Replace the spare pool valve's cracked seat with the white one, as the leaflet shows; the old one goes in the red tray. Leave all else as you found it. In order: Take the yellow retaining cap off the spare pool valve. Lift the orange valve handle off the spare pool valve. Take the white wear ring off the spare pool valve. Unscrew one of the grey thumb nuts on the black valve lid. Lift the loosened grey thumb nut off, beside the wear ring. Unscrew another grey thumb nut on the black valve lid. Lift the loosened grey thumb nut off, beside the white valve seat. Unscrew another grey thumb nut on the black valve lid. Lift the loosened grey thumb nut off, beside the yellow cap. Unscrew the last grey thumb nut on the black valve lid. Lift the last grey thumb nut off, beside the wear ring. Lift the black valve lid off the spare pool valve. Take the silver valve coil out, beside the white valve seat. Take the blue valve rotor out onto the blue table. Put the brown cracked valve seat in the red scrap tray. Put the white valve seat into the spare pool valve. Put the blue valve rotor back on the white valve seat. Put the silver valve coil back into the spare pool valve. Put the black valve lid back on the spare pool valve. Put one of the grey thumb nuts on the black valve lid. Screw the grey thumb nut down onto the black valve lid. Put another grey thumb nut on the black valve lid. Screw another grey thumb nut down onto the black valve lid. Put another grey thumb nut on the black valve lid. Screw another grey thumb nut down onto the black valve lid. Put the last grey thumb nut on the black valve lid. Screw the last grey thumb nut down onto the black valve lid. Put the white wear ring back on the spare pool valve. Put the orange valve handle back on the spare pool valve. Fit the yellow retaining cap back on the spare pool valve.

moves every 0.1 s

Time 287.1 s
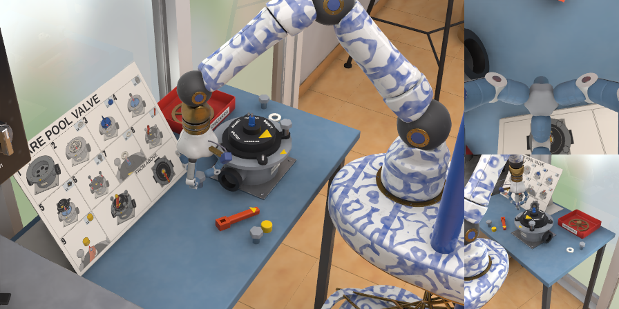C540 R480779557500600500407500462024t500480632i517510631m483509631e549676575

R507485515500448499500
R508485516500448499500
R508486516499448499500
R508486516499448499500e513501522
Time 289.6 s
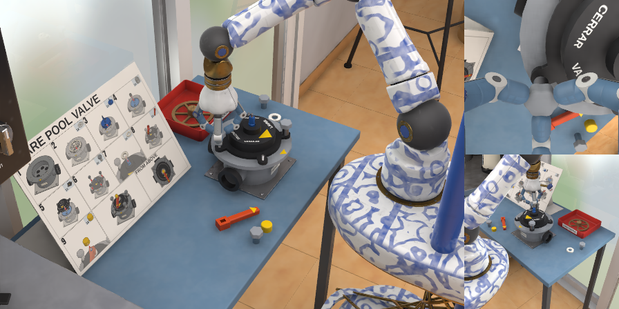C540 R491768580500600500586500448024t500480632i517510631m483509631e565677601

R500504500i491494494m508495496
R500504500
R500504500e499504503
R500504501
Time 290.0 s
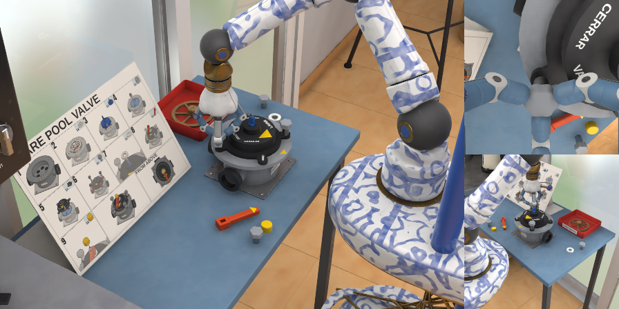C540 R491769580500600500586500448024t500480631i517510631m483509631e565678601

R500500500
hold
R500500501
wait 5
R500501501
R500503501
R500504501
R500504501
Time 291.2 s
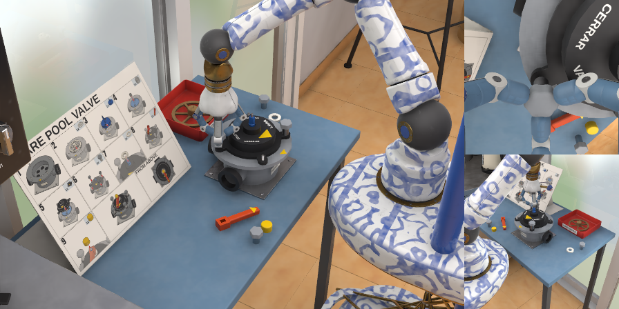C540 R491769580500600500586500448024t500480631i517510631m483509631e565678601

hold
R500504501
hold
hold
Ri492493495
R500505501
R500507501
R500508501
R500508501
Ri491495496m510495495
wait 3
R500508501
R500509501
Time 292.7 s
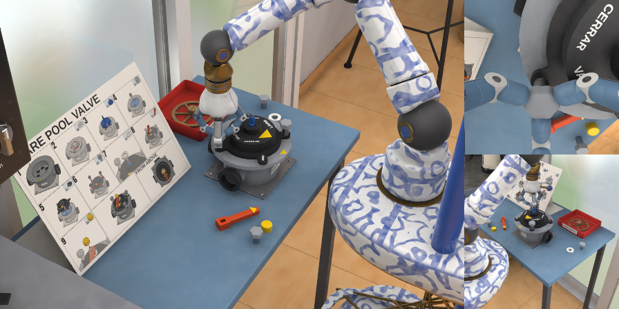C540 R491770580500600500586500448024t500480630i518510630m483509630e564679602

R500511501
R500511501
R500510501
hold
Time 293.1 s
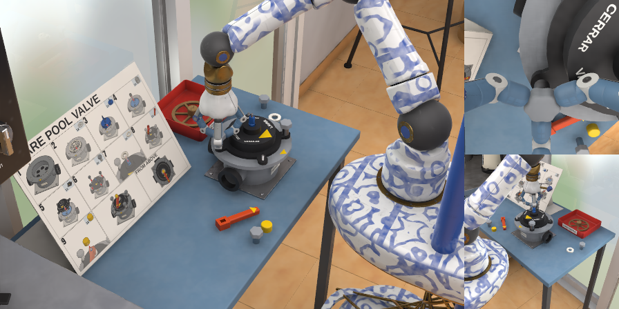C540 R491771580500600500586500449023t500480629i517510629m484509629e564679602

hold
R501507501500524500500
R501505501500548500500
R500505501500557500500
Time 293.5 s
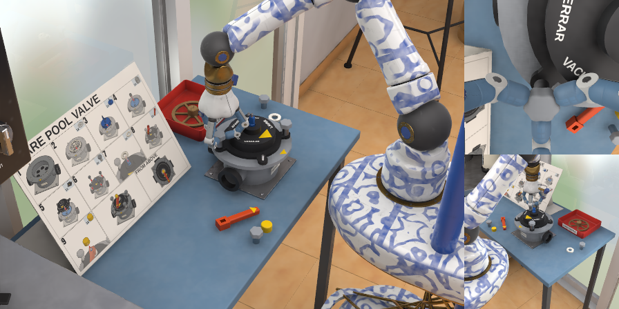C540 R491771580499600500555500416023t500480630i517510629m483509629e564676598

R500505501500559500500
R501505501500559500500
R501505501500559500500
R501505501500558500500
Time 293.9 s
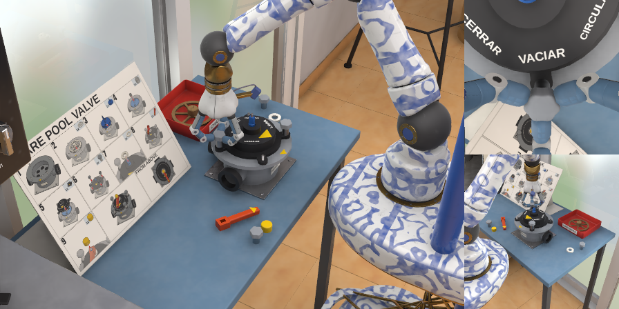C540 R491771580500600500471500404023t500480630i518510630m484509630e563672590

R501505501500558500500
R501505501500558500500
R501505500500559500500
R501505500500559500500
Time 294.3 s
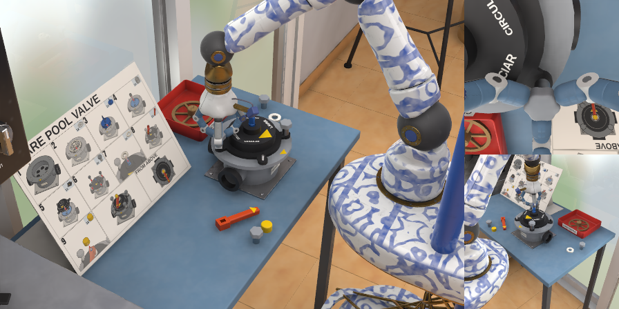C540 R491771580500600500408500460023t500480630i518510630m484509630e563669582

R501504500500558500500
R500504500500559500500
R500505500500558500500e496498491
R500504500500559500500e496498491
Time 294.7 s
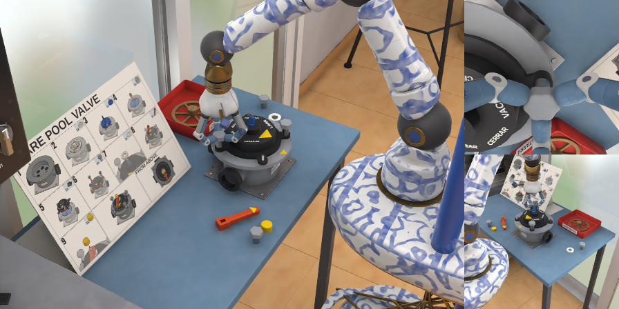C540 R491771580500600500411500545023t500480630i518510630m484509630e561667577

R500504500500558500500e496499490
R500504500500558500500
R500504500500559500500
R499504500501559500500
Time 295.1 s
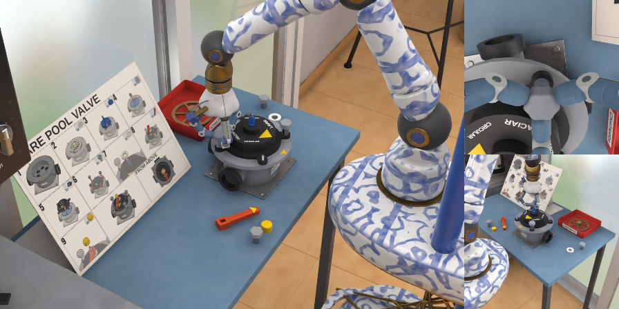C540 R491771580500600500477500597023t500480630i518510630m484509630e561666572

R499504500501558500500
R499504500500558500500
R499504500500558500500
R499504500500558500500
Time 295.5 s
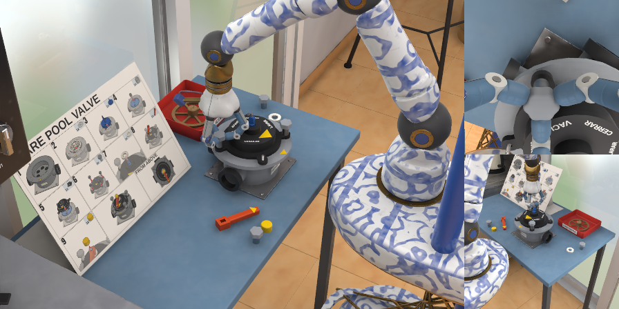C540 R491771580500600500559500581023t500480630i517510630m483509630e559666567

R499504500501558500500
R499504501501558500500
R499503501500555500500
R499502501500535500500
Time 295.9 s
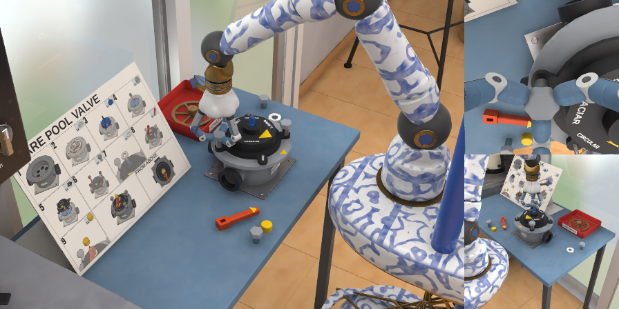C540 R491771580500600500599500514023t500480631i517510630m483509630e558666562

R499501501
R500500501
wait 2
R499500501
R499499501
hold
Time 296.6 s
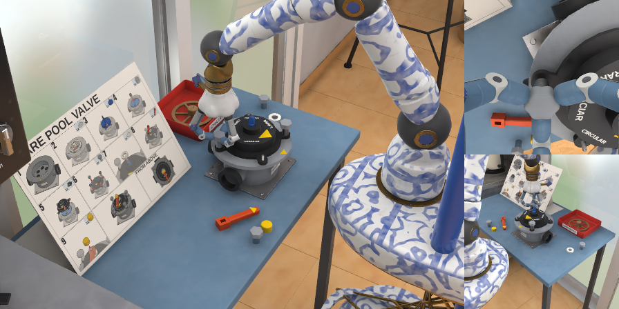C540 R491771580500600500600500509024t500480631i517510631m483509631e558666561

R500499501
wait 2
R500502501t500503499i495497498m505497497
R500504500t500500499i499500500m501500500
R500504500499499500500t500499500i501500500m499500500
R500504500499495500500t500498500i501501500m499501500
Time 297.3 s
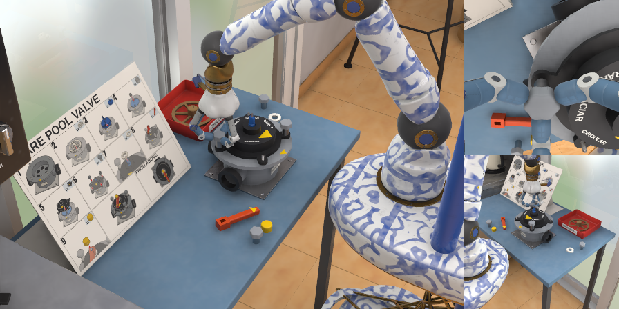C540 R491771580500600500599500510026t500479631i518511631m482510631e558666561

R500503501500475500500t500498500i502501500m498501500e501501509
R500501500500454499500t500497500i502501500m498501500
R500500500500445499500m498501500
R500500500500443500500
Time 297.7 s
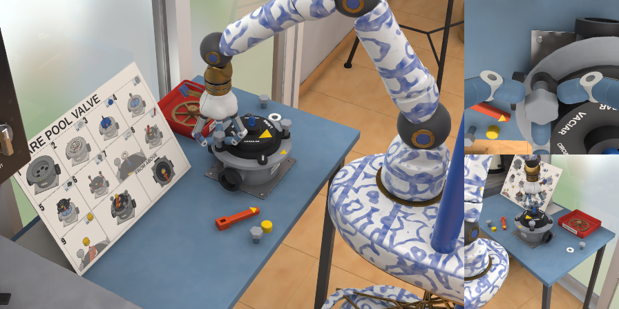C540 R491772580501600500578499563031t500476631i520512631m480511631e559666565

R500500500499443500500t500499501i501500501m499501501
R501500500499443500500m499501501
R501501501500442500500i501501501
R500501501500442500500m498503502
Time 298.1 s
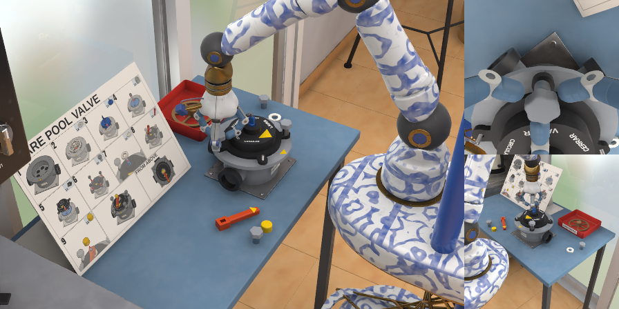C540 R491772580500600500503500600032t500475632i521512632m480510631e560666569

R500501500499443499500m498504502
R500502500499443499500m497504503
R500501501499442500500e503502515
R500500500499443500500m499500500
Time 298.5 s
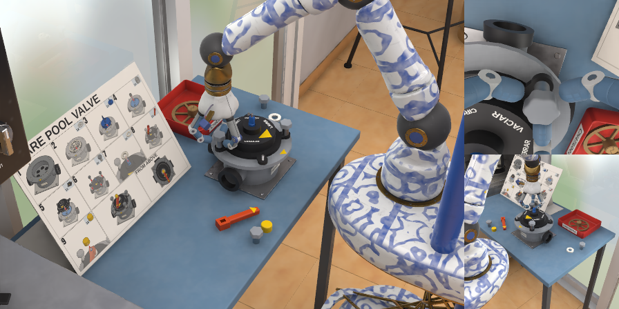C540 R491772580500600500425500567035t500475632i521513632m477514633e561667574

R500500500500443500500m500499499
R500500500500443500500m501499499
R501500500500443500500
R501501501499444499500t500499501
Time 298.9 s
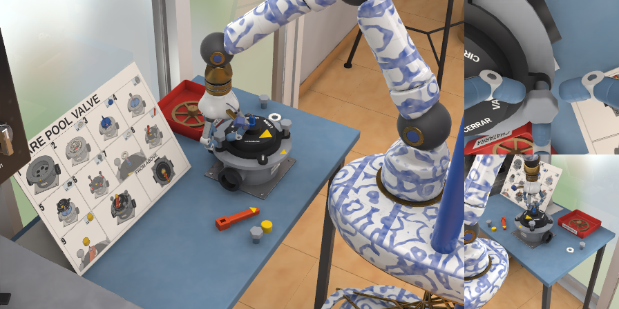C540 R491771580500600500401500487033t500476631i521513632m478513633e562668579

R500502501499443499500t500498502e502506518
R500503501500443500500t500497503
R501503501500443500500
R500502500499443499500t500496503
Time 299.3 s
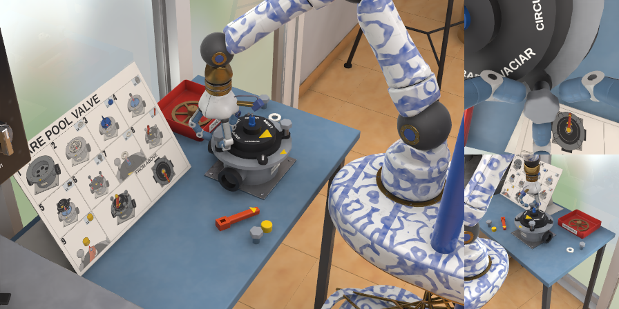C540 R491772580500600501446501416034t500476632i521513632m478513633e563670586

R500502500499443499500
R500501500499443500500t500499500e503509520
R501500500499443500500t500501499i501500500
R500500500499443500500
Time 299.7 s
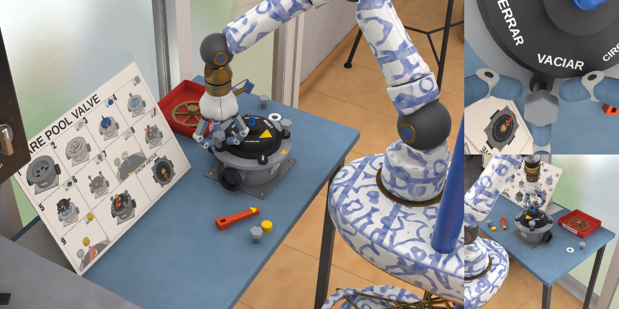C540 R491772580500600500528500404035t500473633i521513632m478513633e563674594

R500500500500443500500
R501502501500446500500t500503500i500497501m502498500
R501503501500465500500t500505500i499497502m504497500
R500502501500488500500t500505500i499497502
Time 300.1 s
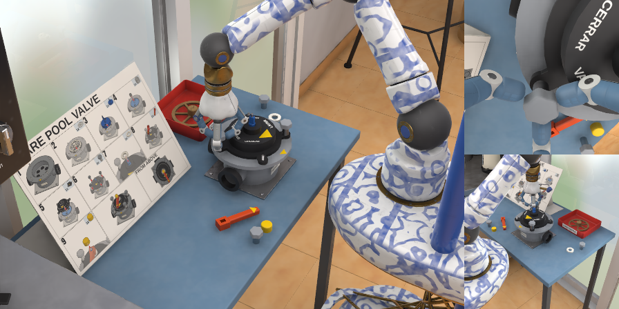C540 R491772580500600500585500447029t500477633i517512630m480511633e564678600

R500502500500498500500t500504500i504500503m504498500
R500502500500504500500t500499500m505498500
R500502500500524501500t500501499i501498501m502499499
R500503501500546501500t500504497i496496498m505497496e499492488
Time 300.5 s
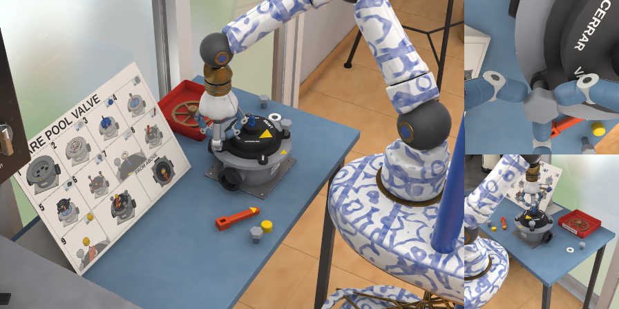C540 R491771580500600500578500437026t500478633i518510631m483511633e564677599

R500503501500557501500t500507496i491495496m509494493
R500502500500559501500t500507496m510493493
R500501501500560500500i491497497
R500500501500560500500
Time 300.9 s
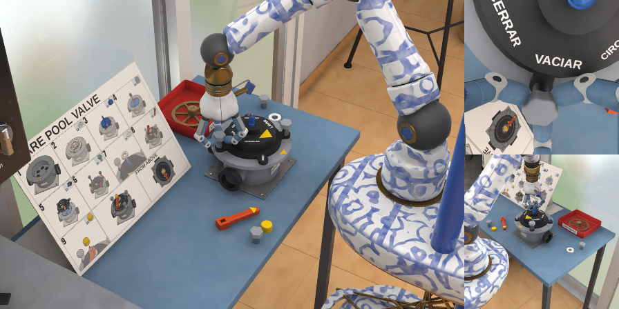C540 R491772580500600500504500400023t500480632i516509630m484510632e563673592

R500500501501559501500
R500500501501559501500
R500500501500558500500
R500501501500558500500
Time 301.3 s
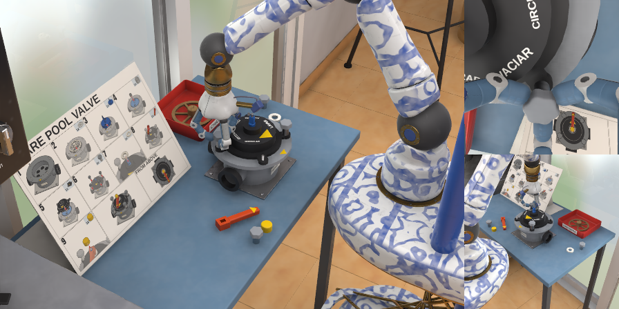C540 R491772580500600500426500433023t500481631i517509631m484511632e562669584

R501502500500558501500i490496495e499496488
R501502500500558501500
R500502500500558501500
R500501500500559501500
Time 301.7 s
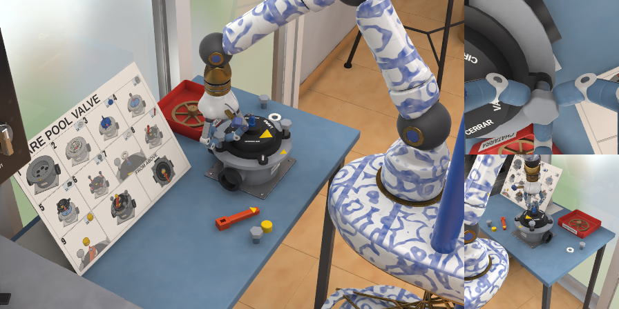C540 R491772580501600500401501513023t500480631i516509630m484511632e561668578

R501500501500559501500
R501500500501558501500
R501500500501558501500
R501500500500558500500
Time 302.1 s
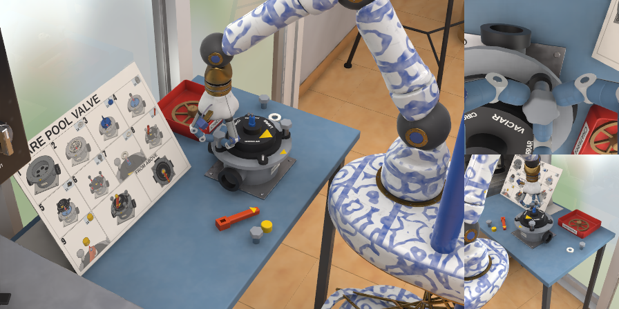C540 R491772580500600500448500585023t500480631i516509630m484511632e560667572

R501500500500557500500
R500501500501558500500
R500501499500558501500t500506497i489497494m506491495
R500501499500557501500e499499493
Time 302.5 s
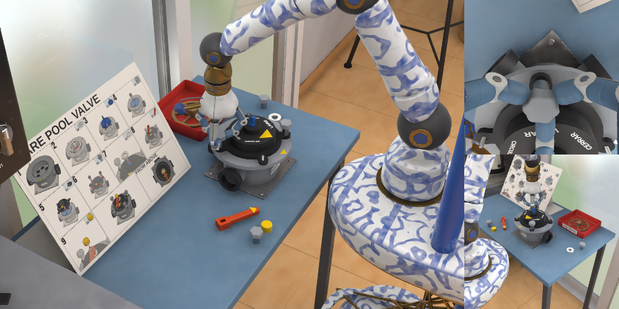C540 R491772580501600500531500595023t500480632i517509631m486512631e559666567

R500501500500558501500
R500501500500558501500
R500501499500557501500
R500501499501553501500
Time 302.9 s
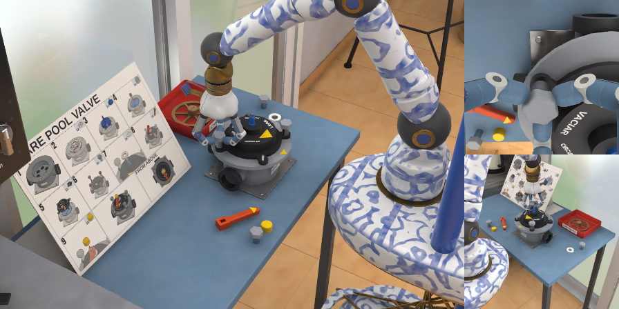C540 R491772580500600499592500538023t500480632i516509630m484510632e558666564

R499500499501534500500
R499500499500512500500
hold
hold
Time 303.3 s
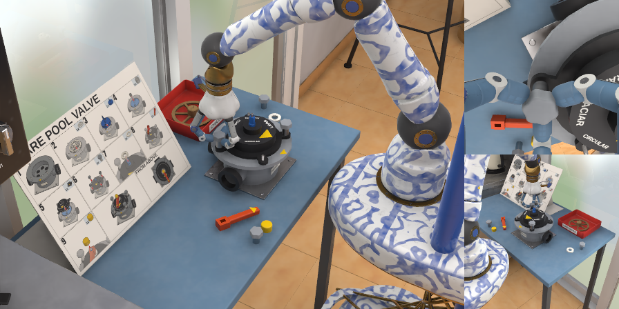C540 R491772580500600500600500508023t500480632i516510630m484510632e558666562

Rt500503499i495498497m504496498
R499500499500498500500t500500499i499500500m501500500
Rt500499500i501500500m499500500
R499500499500494500500t500498500i501501500m499500500
R500500500500474500500t500498500i501501500m498500500
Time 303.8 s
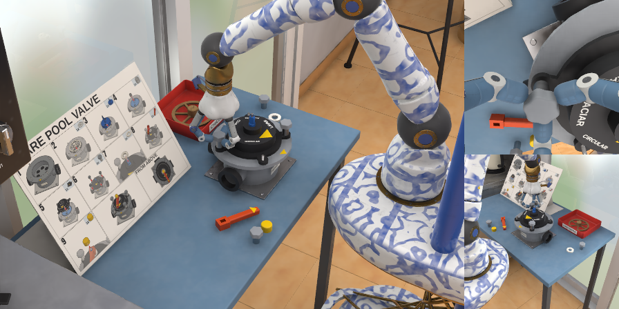C540 R491772580500600500599500512026t500478632i518511631m482511632e558666562

R500500500500453500500t500497500i502501500m498501500
R500500500500443500500m498502500
R500500500500441500500i502500499
R500500501500442500500
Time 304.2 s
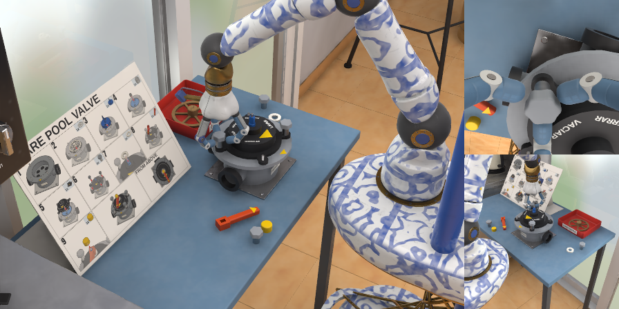C540 R491772580500600500562500579031t500476632i520512631m480511632e559666566

R500500501500441499500i500500499
R500502501500442499500i499500500e502502514
R500502501500442500500
R500502502499441500500m499504502
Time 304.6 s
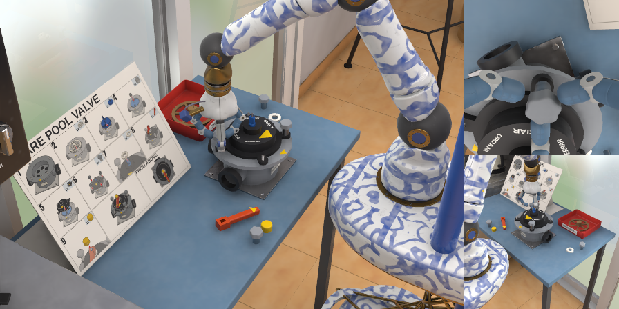C540 R491772580500600501478499597030t500475632i520512630m480510631e560667571

R500502501499441500500m499504502
R500501500499441500500
R501500500500442500500i501500501m499500500
R500500500500442500500i502500502
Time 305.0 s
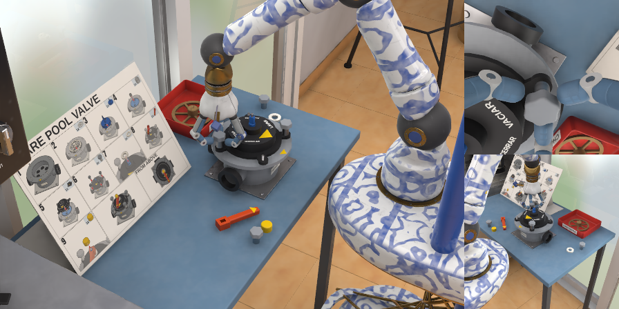C540 R491772580500600500410500544032t500475632i519512631m480514633e561667576

R500500500500442499500t500499501i502501502m499499500
R501501501500442499500t500499501e502505517
R501502502499441499500t500498502
R501503502499441500500m499500500
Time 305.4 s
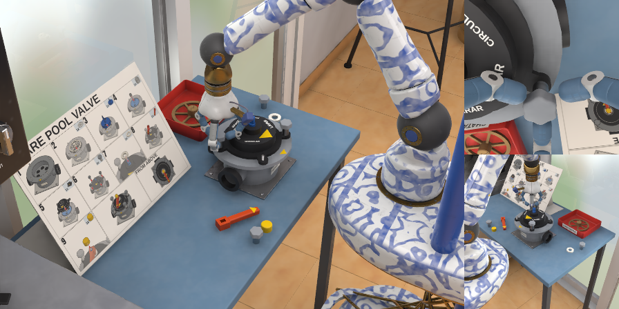C540 R491772580501600500409501459032t500477630i521513633m479513632e562669582

R500503501499441500500t500496503
R500503501499441500500
R500503501499441500500t500496504
R501502500500442500500t500497502
